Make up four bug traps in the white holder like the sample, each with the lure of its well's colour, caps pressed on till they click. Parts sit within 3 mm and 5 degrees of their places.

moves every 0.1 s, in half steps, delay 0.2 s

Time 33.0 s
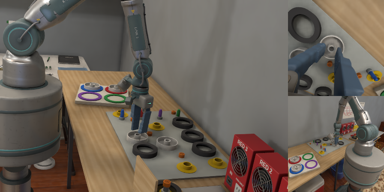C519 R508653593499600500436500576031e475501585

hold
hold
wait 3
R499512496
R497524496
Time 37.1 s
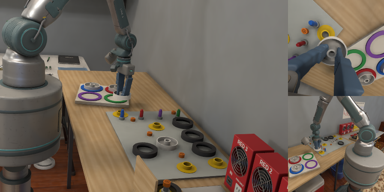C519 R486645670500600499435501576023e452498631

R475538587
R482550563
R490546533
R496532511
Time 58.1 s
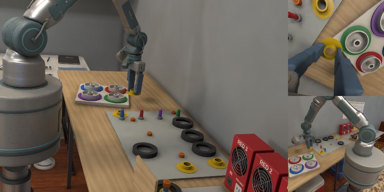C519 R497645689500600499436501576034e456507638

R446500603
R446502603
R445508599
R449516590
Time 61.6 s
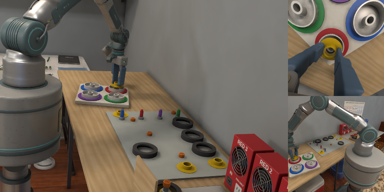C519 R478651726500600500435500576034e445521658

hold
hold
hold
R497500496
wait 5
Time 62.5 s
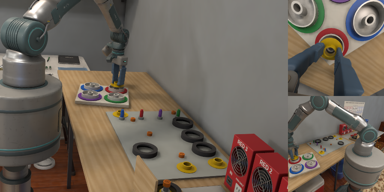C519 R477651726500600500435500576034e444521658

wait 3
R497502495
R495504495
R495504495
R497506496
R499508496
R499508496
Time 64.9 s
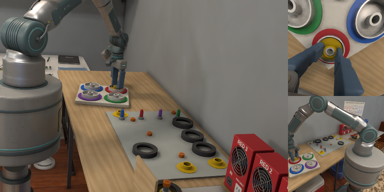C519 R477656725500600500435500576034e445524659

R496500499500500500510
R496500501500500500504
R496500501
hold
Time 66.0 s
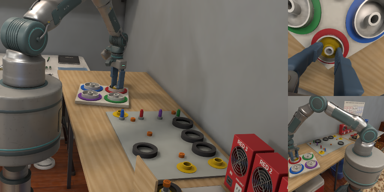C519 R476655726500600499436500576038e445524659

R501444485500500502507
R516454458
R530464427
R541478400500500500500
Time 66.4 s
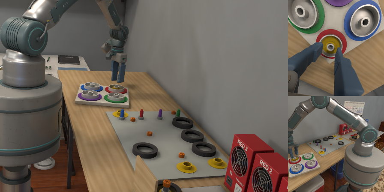C519 R477645725500600500435500576039e444515654

R545490391
R547498388
R547500388
R544500385
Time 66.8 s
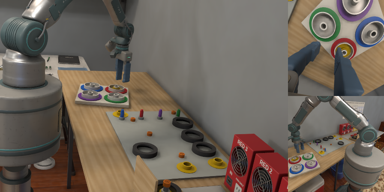C519 R485641706500600500435499576045e449506643

R546500384
R546500386
R546502386
R546502386
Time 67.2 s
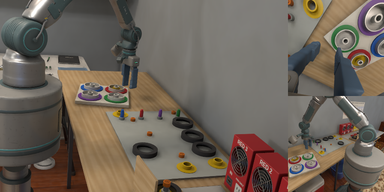C519 R495641684500600501435499576045e455501632

R546502386
R546500386
R544502387
R546500386
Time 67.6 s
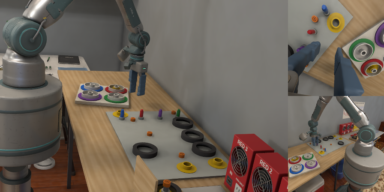C519 R505641659499600501435499576045e461499621

R546502386
R546502386
R544502387
R544502387
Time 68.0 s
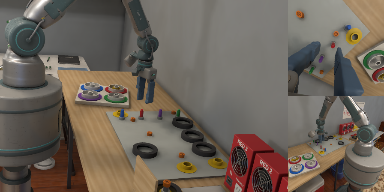C519 R514641639499600501435499576045e467498608

R546502386
R546502386
R546500386
R546500386498500498500
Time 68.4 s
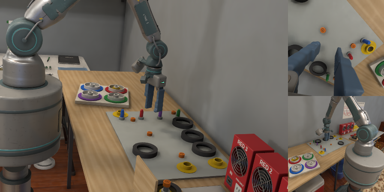C519 R523641617499600501435499576045e472499596

R546502386
R547502388
R547502388
R546502386
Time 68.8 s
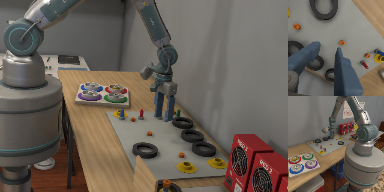C519 R532641595500600501435499576045e476502583

R546502386
R546502386
R545506389
R545516389
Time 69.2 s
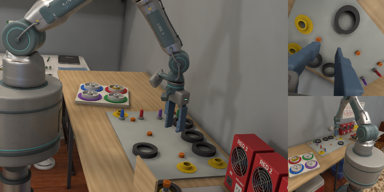C519 R543641571500600501435499576045e480507571

R542530395
R531550422
R519564453
R508556480
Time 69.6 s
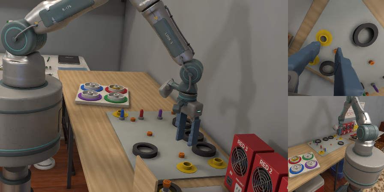C519 R551646551499600501435499576045e486518560

R502536491
R502516498
hold
hold
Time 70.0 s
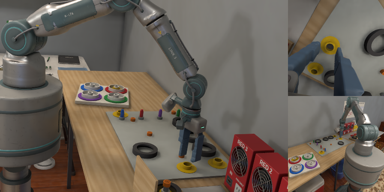C519 R552654548500600500435500576045e489523559

hold
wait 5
R500512498
R500522498
R500532500
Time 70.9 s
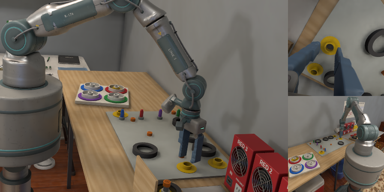C519 R552654549500600500435500576045e489524559

R502530498
R502528498
R503522495
R501514496
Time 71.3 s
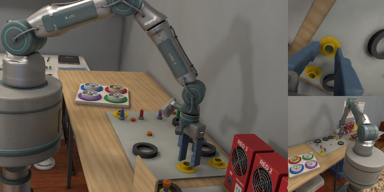C519 R553660549500600500435500576045e491528558

R499508496
hold
hold
R502504498500500500460
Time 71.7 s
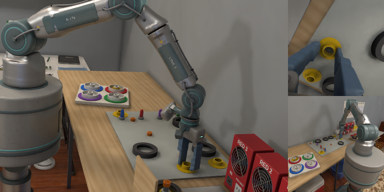C519 R553662549500600500435500576045e491529558

R502504498500500500460
R500502498500500500460
R499500496500500500460
R499500496500500500490
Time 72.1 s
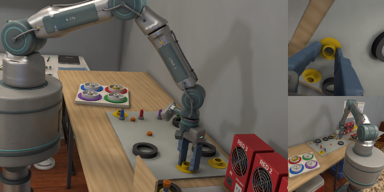C519 R553662549500600500435500576035e491529558

R500502498500500500490
R500502498500500500490
hold
hold
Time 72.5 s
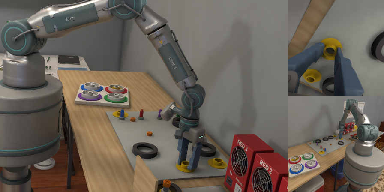C519 R553662549500600500435500576034e491529558

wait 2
R500478498
R498452500
R491428514
R478426533
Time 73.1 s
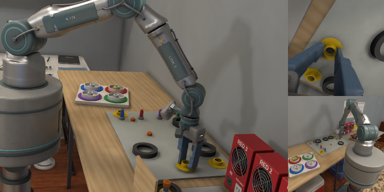C519 R553657549500600500435500576034e490525559

R462442563
R448466584
R438488598
R439496600502500502500
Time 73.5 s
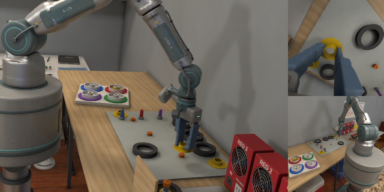C519 R546646560500600499435501576034e483512566

R437500601
R438502598
R437502599
R439502600
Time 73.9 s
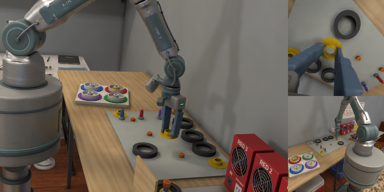C519 R533645580500600499435501576034e478504577

R439502600
R439502600
R437502601
R437500601
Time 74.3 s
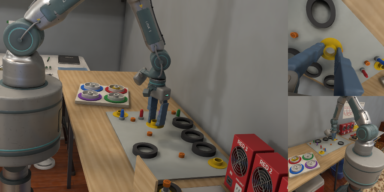C519 R521645601500600499435501576034e473500589

R437502601
R438502598
R439502600
R439500600
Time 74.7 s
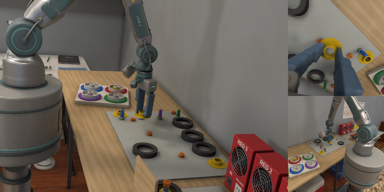C519 R507645624500600499435501576034e467497602

R437500601
R437502601
R439502600
R439502600
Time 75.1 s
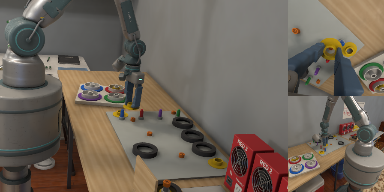C519 R494645644500600499436501576034e460495615

R439500600
R437500601
R437500603
R437502603
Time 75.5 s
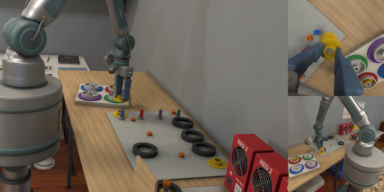C519 R483645662501600499436501576034e452496627

R439502602
R439500600
R439500600
R437500601
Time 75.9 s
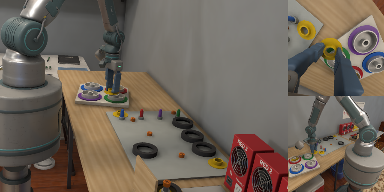C519 R469645685501600499436501576034e443498638

R437500603
R437500603
R439504600
R440508598
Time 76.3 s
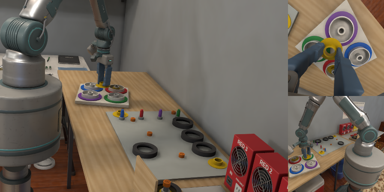C519 R458645703501600499435501576034e435502647

R445516589
R452524575
R470528545
R488524519
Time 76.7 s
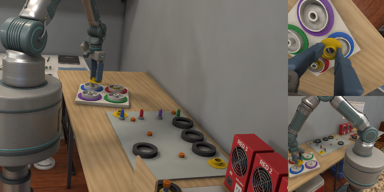C519 R446649723500600499435501576034e428509657

R500514500504500501500
hold
hold
hold
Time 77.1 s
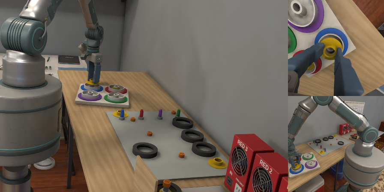C519 R446651724500600500435500576034e428512659

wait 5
R497504495
R494506493
R494508493
R497506496
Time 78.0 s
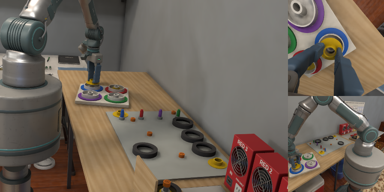C519 R445651724500600500435500576034e427512659

R500508498
R500508498
R499508496
R499508496
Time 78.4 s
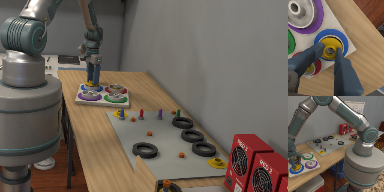C519 R445653724500600500435500576034e428513660

hold
hold
hold
R499504496
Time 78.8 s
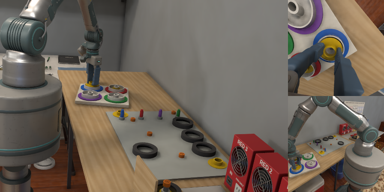C519 R445654724500600500435500576034e428514660

R499510496
R499512496
R500510498
hold
hold
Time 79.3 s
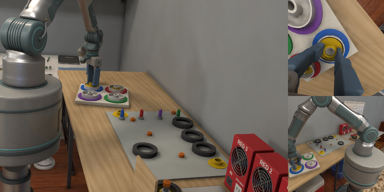C519 R445656723500600500435500576034e428515661

hold
R498500498500500500510
R496500499500500500504
R496502499
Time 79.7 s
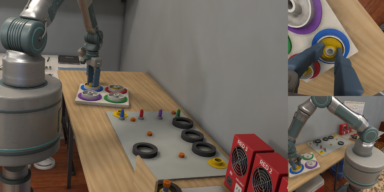C519 R445656724500600500435500576034e428515661

hold
hold
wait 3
R500476498
R499452496
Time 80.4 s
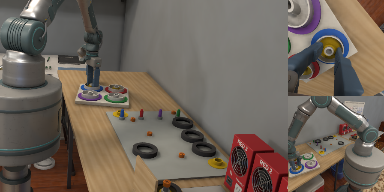C519 R445657724500600500435500576038e428515661

R499438496
R504444489500498500507
R526454468
R549466439
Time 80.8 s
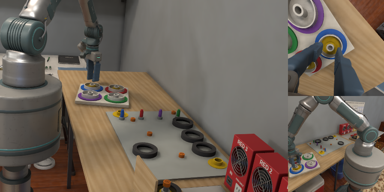C519 R445646724500600500435500576039e426509657

R567478417
R573488409
R575496407
R575500407
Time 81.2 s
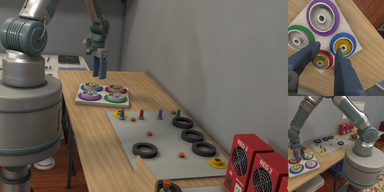C519 R459641708500600501435499576045e433501648

R575502407
R575502407
R575502407
R575500407
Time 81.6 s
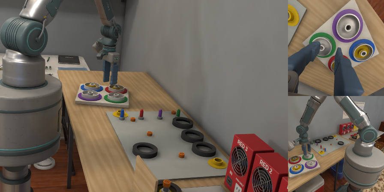C519 R474641690500600501435499576045e442498639

R577502407
R577502407
R575502407
R574500405
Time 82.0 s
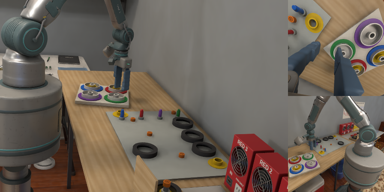C519 R487641674500600501435499576045e451497630

R574500405
R575500407
R575502407
R575502407
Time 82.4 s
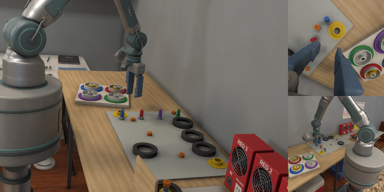C519 R502641656500600501435499576045e460497619

R577502407
R575502407
R575502407
R575502407
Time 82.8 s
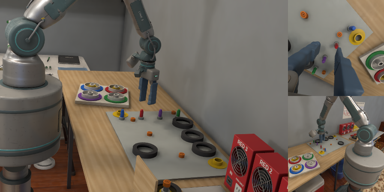C519 R520641636499600501435499576045e468499609

R575500407
R575500407
R575502407
R575502407
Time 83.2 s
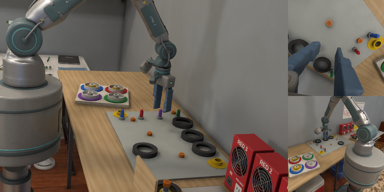C519 R533641620499600501435499576045e475504598

R575502407
R575500407498502498500
R575502407
R575502407
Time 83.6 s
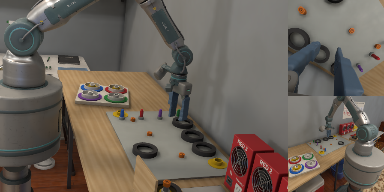C519 R548641602499600501435499576045e483510588

R575502407
R575500407
R575502407
R575506409
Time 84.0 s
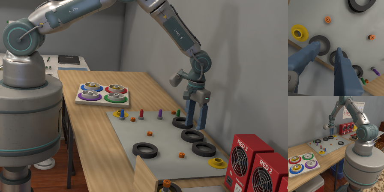C519 R566641582499600501435499576045e489520579

R574518411
R569532417
R550552437
R531564461
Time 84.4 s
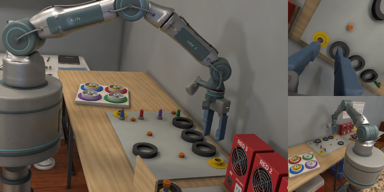C519 R580645565499600501435499576045e496536569

R513556485
R505536495
hold
R500506498
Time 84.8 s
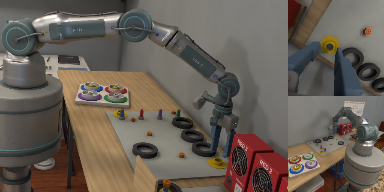C519 R582654562499600500435499576045e499548567

hold
hold
R502512498
R502522498
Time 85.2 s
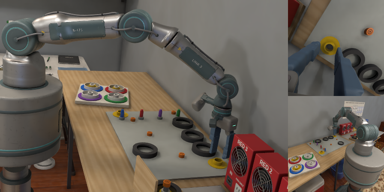C519 R582654562500600500435500576045e499548567

R502530498
R502530498
R502528498
R503522495
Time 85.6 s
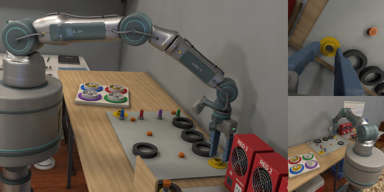C519 R582660562500600500435500576045e500552567

R503514495
hold
hold
R502502498500500500460
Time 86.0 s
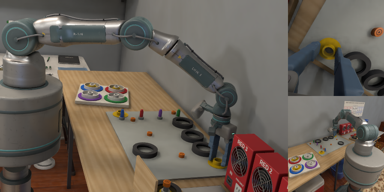C519 R583662562500600500435500576045e501554567

R502502498500500500460
R500502498500500500460
R500502498500500500464
hold
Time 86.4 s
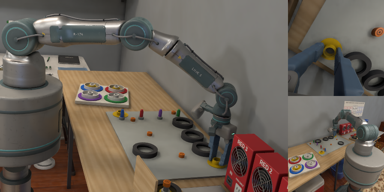C519 R583662562500600500435500576035e501554567

hold
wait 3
R502476498
R500452500
R488428513
